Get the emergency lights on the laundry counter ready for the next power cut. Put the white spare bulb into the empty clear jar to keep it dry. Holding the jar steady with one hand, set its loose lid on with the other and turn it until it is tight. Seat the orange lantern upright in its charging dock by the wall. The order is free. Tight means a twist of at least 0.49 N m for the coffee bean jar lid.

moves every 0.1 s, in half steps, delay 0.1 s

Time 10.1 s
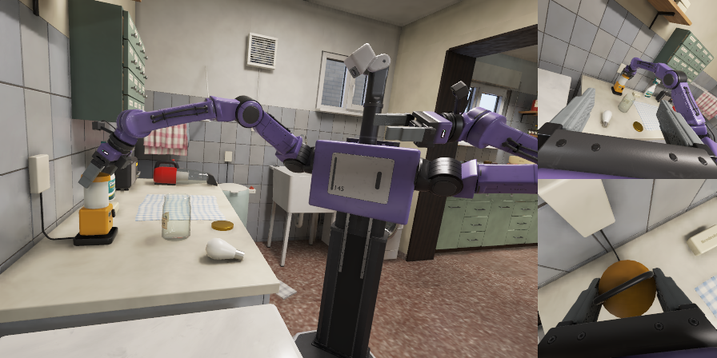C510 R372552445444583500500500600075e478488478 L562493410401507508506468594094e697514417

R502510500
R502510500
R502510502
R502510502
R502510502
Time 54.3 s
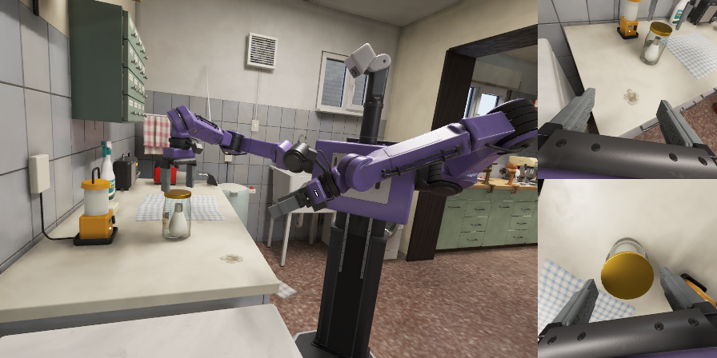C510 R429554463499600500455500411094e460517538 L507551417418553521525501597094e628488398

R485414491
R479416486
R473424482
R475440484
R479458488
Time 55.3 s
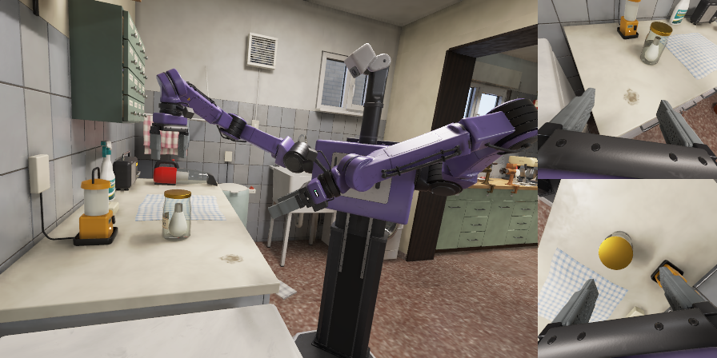C510 R423530459499600501455500411094e461501529 L507551417418553521525501597094e628488398

hold
hold
hold
hold
hold
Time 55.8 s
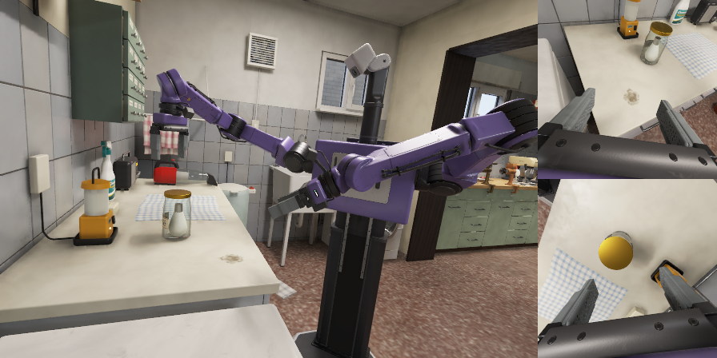C510 R423530459499600501455500411094e461501529 L507551417418553521525501597094e628488398

hold
hold
hold
hold
hold
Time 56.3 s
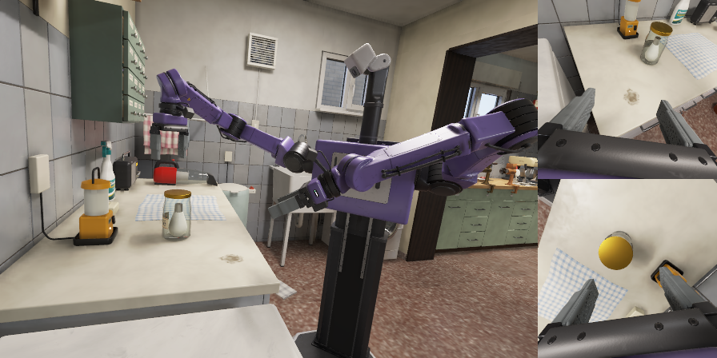C510 R423530459499600501455500411094e461501529 L507551417418553521525501597094e628488398

done
